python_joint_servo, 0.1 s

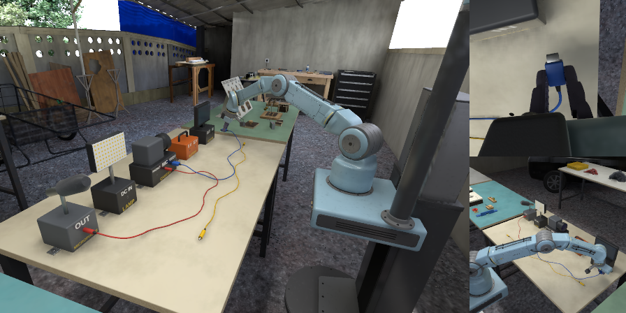R joints 36 66 7 51 -8 56 -54, 699 -386 64, 33 0 -94, 1 -100 0, 20. Torso joints 531. Base. Camera 241 941 508, 26 -88 -40, -95 -30 5
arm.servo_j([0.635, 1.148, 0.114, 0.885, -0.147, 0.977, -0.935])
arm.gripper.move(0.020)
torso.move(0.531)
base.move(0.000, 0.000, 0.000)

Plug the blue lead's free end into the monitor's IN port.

arm.servo_j([0.619, 1.149, 0.110, 0.888, -0.145, 0.968, -0.919])
arm.gripper.move(0.000)
